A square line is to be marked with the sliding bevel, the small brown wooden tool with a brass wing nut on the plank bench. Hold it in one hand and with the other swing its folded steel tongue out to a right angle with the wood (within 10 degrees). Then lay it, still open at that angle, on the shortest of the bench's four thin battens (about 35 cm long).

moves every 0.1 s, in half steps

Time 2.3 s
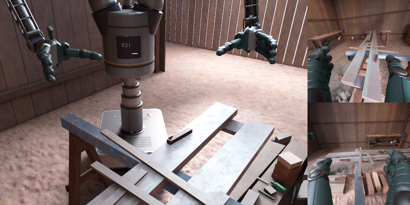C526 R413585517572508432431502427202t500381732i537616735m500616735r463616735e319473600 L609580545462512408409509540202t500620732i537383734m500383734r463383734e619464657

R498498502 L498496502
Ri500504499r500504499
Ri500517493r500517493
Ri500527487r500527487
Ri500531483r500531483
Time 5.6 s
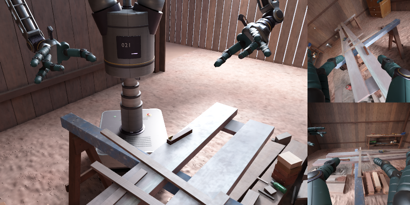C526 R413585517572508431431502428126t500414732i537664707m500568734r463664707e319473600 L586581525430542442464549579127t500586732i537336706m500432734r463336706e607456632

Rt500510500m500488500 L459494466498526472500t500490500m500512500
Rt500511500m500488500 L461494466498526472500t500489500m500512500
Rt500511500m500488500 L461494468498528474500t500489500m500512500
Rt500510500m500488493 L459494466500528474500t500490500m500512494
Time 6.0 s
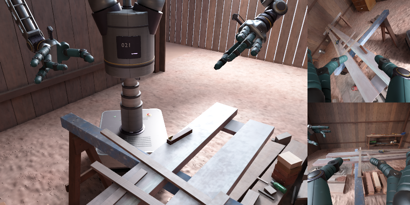C526 R413585517572508431431502428099t500426732i537664707m500553734r463664707e319473600 L578581519429554455490555583100t500574732i537336706m500446734r463336706e600452623

Rt500511500m500488486 L459496464500528472500t500489500m500512486
Rt500512500m500488479 L457494464498526472500t500488500m500511480
Rt500512500m500489484 L457494466498526472500t500488500m500511483
Rt500512500m500490491 L459494468498526472500t500488500m500510490
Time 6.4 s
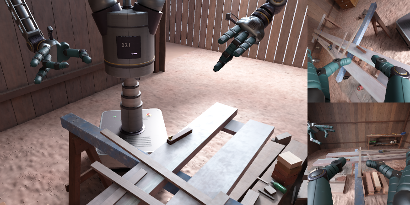C526 R413585517572508431431502428068t500439732i537664707m500536713r463664707e319473600 L570582512433567469516555582070t500561732i537336706m500463714r463336706e591448614

Rt500512494m500491497 L457494466498528472500t500488495m500510496
Rt500512487 L457496466498528472500t500488488m500506499
Rt500511483m500494499 L457496466498528472500t500489484m500505500
Rt500512481m500496500 L457496468498528472500t500488480m500505500
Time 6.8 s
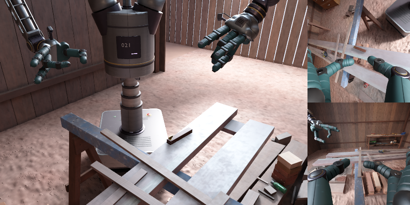C526 R413585517572508431431502428043t500455721i537664707m500527711r463664707e319473600 L562582505441578481542550576044t500545721i537336706m500473710r463336706e581445605

Rt500511487m500497500 L457496468498528472500t500489486
Rt500508493 L457496468498528472500t500492493
Rt500505499 L457496468498526472500t500494499
Rt500504501 L457496468498526472500t500495501
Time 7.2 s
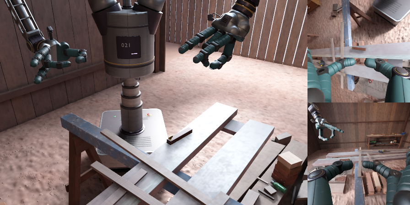C526 R413585517572508431431502428029t500467706i537664707m500524710r463664707e319473600 L554582499454588490565541565029t500533707i537336706m500476710r463336706e569443597

Rt500504501 L455496468498528472500t500495501
Rt500502501 L457498468498528472500t500498500e422498455
Rt500503499i500498502m500496498r500498502 L457498468496528472500t500497499i500503502m500504498r500503502e420500455
Rt500503500i500501500m500499500r500501500 L456498470498528472500t500497500i500501500m500500501r500501500
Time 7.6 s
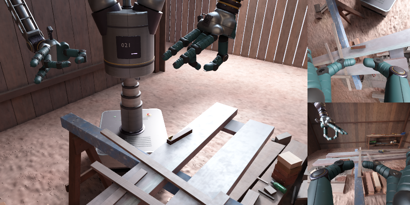C526 R413585517572508431431502428024t500470708i537663707m500523710r463663707e319473600 L546583492470595497582528550024t500529707i537337707m500477710r463337707e554441589

Rt500502499i500499501m500497499r500499501 L454498470498528472500t500498499i500501501m500503499r500501501
Rt500504499i500492507m500494498r500492507 L454496470498528474500t500495498i500505505m500507497r500505505
Rt500501500i500500499m500500501r500500499 L458498472496528474500t500499500i500499499m500501500r500499499
Rt500501501m500504502 L460498472496528476500t500499501i500498498m500496502r500498498
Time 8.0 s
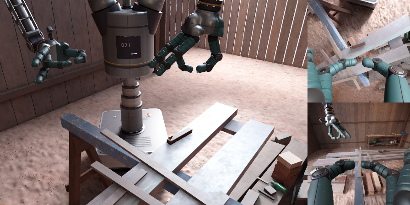C526 R413585517572508431431502428017t500473707i537659711m500519709r463659711e319473600 L538583486487599500594512532015t500526706i537340710m500482708r463340710e540441583

Rm500505502 L462500475496530478500
Ri500503498r500503498 L466500477497532484500m500497501
Ri500501500r500501500 L472500479497534490500
L477500484499536494500
